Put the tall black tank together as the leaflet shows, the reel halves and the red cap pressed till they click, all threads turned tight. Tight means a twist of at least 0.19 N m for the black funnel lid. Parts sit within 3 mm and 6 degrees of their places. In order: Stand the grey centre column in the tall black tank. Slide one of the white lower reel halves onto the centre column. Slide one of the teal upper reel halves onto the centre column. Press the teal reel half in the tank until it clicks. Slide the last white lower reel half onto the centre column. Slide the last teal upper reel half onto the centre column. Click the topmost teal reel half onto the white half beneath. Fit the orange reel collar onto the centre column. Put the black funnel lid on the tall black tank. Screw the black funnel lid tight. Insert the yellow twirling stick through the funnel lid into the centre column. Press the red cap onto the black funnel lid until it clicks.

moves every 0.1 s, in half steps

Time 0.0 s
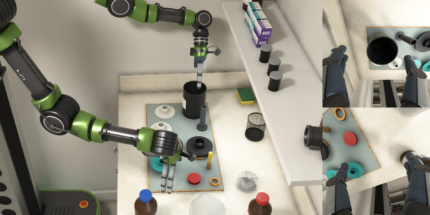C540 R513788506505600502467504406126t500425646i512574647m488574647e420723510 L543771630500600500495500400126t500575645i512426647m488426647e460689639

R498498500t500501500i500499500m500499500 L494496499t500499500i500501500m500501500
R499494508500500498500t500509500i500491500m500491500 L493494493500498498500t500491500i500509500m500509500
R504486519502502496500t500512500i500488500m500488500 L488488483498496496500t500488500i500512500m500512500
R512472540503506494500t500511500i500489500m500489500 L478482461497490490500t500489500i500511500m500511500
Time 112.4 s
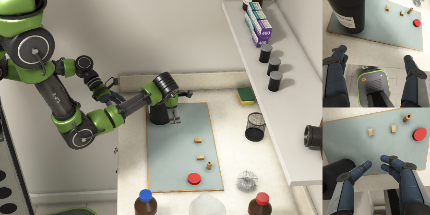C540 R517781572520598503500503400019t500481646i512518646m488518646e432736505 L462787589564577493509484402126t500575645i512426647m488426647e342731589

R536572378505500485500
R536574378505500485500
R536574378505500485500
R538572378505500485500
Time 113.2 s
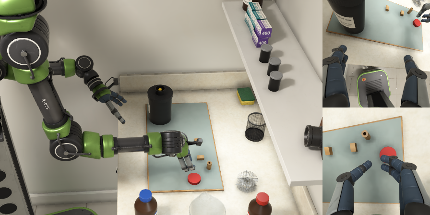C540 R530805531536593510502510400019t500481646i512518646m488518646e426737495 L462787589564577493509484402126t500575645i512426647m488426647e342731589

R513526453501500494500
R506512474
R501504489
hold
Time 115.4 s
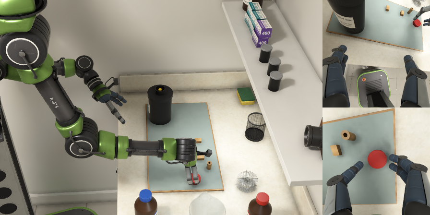C540 R533811526517598505500505400059t500461646i512537646m488537646e439735496 L462787589564577493509484402126t500575645i512426647m488426647e342731589

R507514503489500537500
R505516503491500529500
R502518501495500520500
R500516500
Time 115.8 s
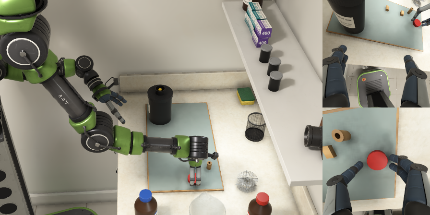C540 R534814526501600500500500400059t500461646i512537646m488538646e451730498 L462787589564577493509484402126t500575645i512426647m488426647e342731589

R497514501
R497508501499500502500
R497504501
hold
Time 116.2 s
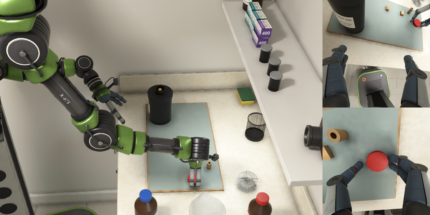C540 R534816526500600500500500400059t500461646i512537646m488538646e453729498 L462787589564577493509484402126t500575645i512426647m488426647e342731589

hold
hold
R499500497t500505500i500495500m500495500
hold
R501500498t500505500i500495500m500495500
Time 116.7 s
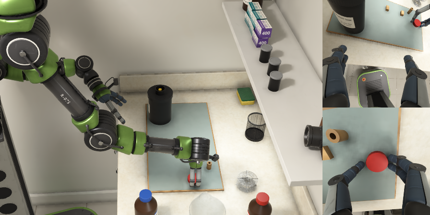C540 R534816526500600500500500400052t500465646i512534647m488534646e454729498 L462787589564577493509484402126t500575645i512426647m488426647e342731589

Rt500505500i500495500m500495500
Rt500505500i500495500m500495500
Rt500505500i500495500m500495500
Rt500501500i500499500m500499500
Rt500515496i500489498m500490498
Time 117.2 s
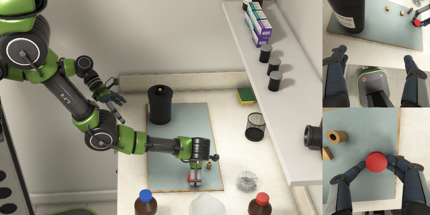C540 R534816526500600500500500400046t500468646i512531647m488531647e454729498 L462787589564577493509484402126t500575645i512426647m488426647e342731589

Rt500529489i500478494m500479494
R498496499t500538482i500470489m500470489
R498482499t500535484i500469489
R496464503i500468489m500468489
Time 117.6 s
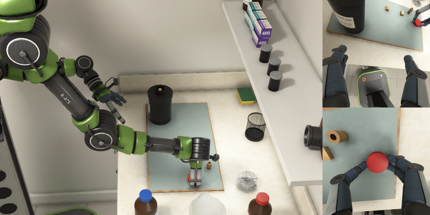C540 R534816526500600500500500400041t500472644i512531647m488530646e454729498 L462787589564577493509484402126t500575645i512426647m488426647e342731589

R490446517i500467488
R482434538
R473426567
R464424591
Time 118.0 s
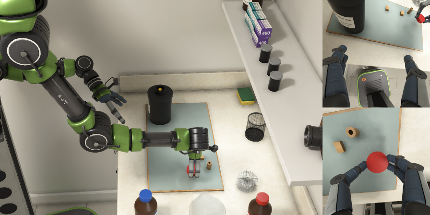C540 R532806531500600500500500400041t500472644i512531647m488530646e449731499 L462787589564577493509484402126t500575645i512426647m488426647e342731589

R460424607
R457424615
R456422616
R454424616
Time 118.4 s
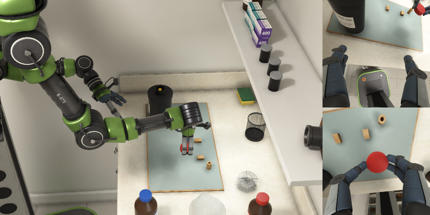C540 R526794549500600500500500400041t500472644i512531647m488530646e444733504 L462787589564577493509484402126t500575645i512426647m488426647e342731589

R454424616
R454424616
R454422616
R453424617
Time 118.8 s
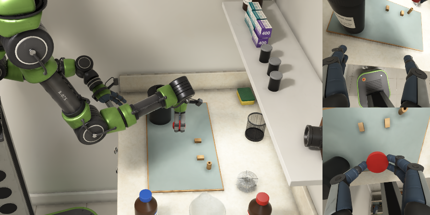C540 R519782568500600500500500400041t500472644i512531647m488530646e443732509 L462787589564577493509484402126t500575645i512426647m488426647e342731589

R456424616
R455424618
R454432620
R453444624
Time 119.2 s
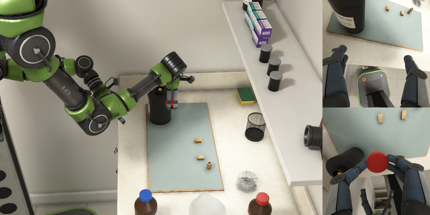C540 R512770587500600500500500400041t500472644i512531647m488530646e444730518 L462787589564577493509484402126t500575645i512426647m488426647e342731589

R451468627
R450492625
R454512611
R464520589
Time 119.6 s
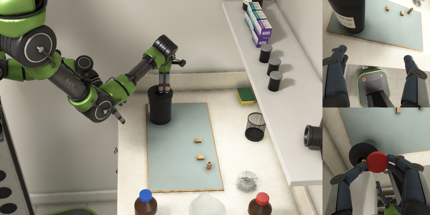C540 R504767607500600499500499400041t500472644i512531647m488530646e446726528 L462787589564577493509484402126t500575645i512426647m488426647e342731589

R475518561
R484512534
R492506516
hold
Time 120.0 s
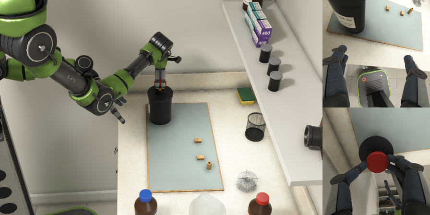C540 R501769616500600500500500400041t500472644i512531647m488530646e446724532 L462787589564577493509484402126t500575645i512426647m488426647e342731589

R498502499
hold
hold
hold
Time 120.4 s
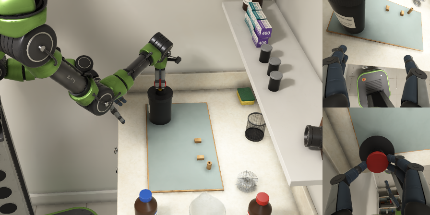C540 R501770616500600500500500400041t500472644i512531647m488530646e446724532 L462787589564577493509484402126t500575645i512426647m488426647e342731589

R499500497t500533486m500468488
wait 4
R497498496
R498498495
hold
hold
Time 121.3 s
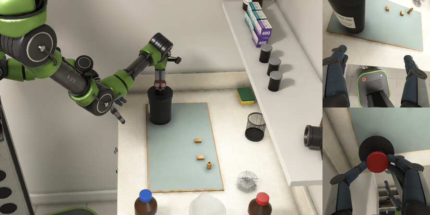C540 R501770616500600500500500400041t500472644i512531647m488530646e446724532 L462787589564577493509484402126t500575645i512426647m488426647e342731589

hold
R500510500
R500522500
R500534500
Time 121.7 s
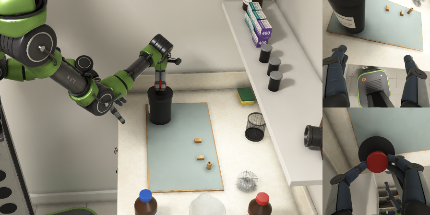C540 R501772616500600500500500400041t500472644i512531647m488530646e446724532 L462787589564577493509484402126t500575645i512426647m488426647e342731589

R498538499
R498536499
R499532497
R499530497
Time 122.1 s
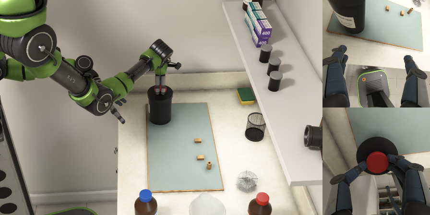C540 R501777616500600500500500400041t500472644i512531646m488530646e446724532 L461787589564576493509484402126t500575645i512426647m488426647e342731589

R500530496
R500534496
R499536497t500535484i500470490m500470490
hold
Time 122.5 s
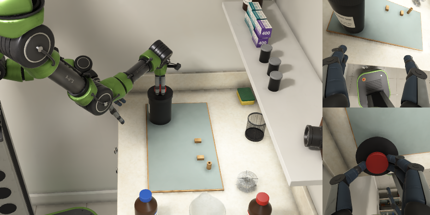C540 R501778616501600501500501400041t500472644i512530646m488530645e446723533 L461787588564576493509484402126t500575645i512426647m488426647e342731589

R499534497
R500534496
hold
hold
R499516493
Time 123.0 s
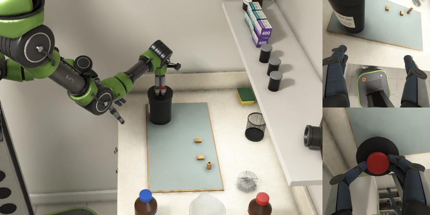C540 R501778616501600500500500400041t500473643i512531646m488531645e446723533 L461787588564576493509484402126t500575645i512426647m488426647e342731589

R499500493
R500494496
R500492496
hold
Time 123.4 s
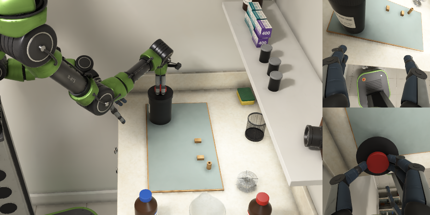C540 R501778616500600500500500400041t500473643i512531646m488531646e446724532 L462788589564577493509484402126t500575645i512426647m488426647e342731589

hold
hold
hold
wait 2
R498500499t500518494i500483496m500484496
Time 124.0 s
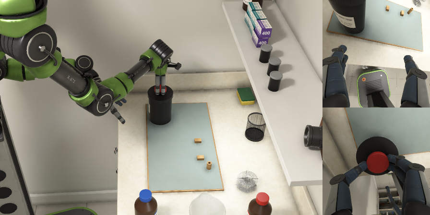C540 R501777616500600500500500400041t500473643i512532646m488531646e446724532 L462787589564577493509484402126t500575645i512426647m488426647e342731589

R498502499t500500499i500499500m500499500
Rt500499500i500501500m500501500
R499500497t500498500i500503500m500503500
R499486497t500498500i500504500m500504500
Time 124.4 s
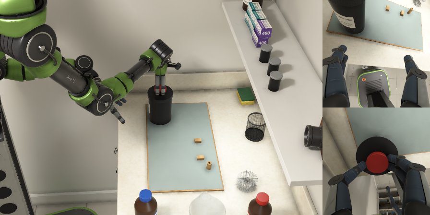C540 R501778616500600500500500400046t500469643i512533646m488533646e446724532 L461787589564576493509484402126t500575645i512426647m488426647e342731589

R500468496501500498500t500498500i500504500m500504500
R508446484505502494500t500498500i500502500m500502500
R518432466512504488500t500497501m500501500
R534424443520508481500t500496501
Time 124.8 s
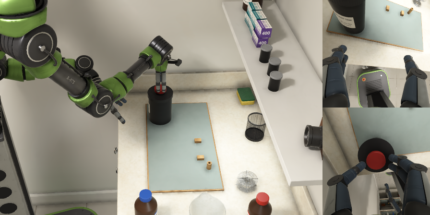C540 R503771615503600503499503400052t500467644i512536646m488536646e445725530 L462787589564577493509484402126t500575645i512426647m488426647e342731589

R545420424527510475500t500496501
R553420412532510471500t500497501m500501500
R554422408532512469500
R550432417531510472500t500499501
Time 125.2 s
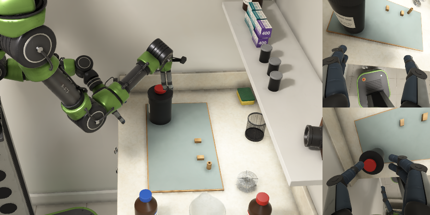C540 R511758602518597518495519402056t500463645i512536646m488536646e439731518 L461787589564576493509484402126t500575645i512426647m488426647e342731589

R541442431525510476500
R528460454517506482500
R515476472510504489500
R507488486
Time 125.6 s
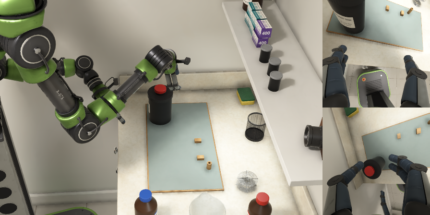C540 R517750593530591528494531405057t500462645i512536646m488536646e435734511 L462787589564577493509484402126t500575645i512426647m488426647e342731589

hold
R501496498501500498500
R499498497
R499498497
hold
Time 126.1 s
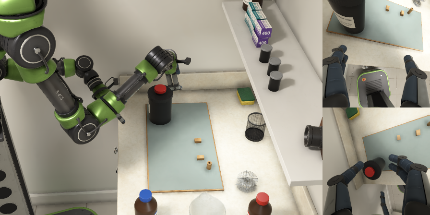C540 R518750593531591529494532405057t500462645i512536646m488536646e435734510 L462787589564577493509484402126t500575645i512426647m488426647e342731589

hold
hold
hold
hold
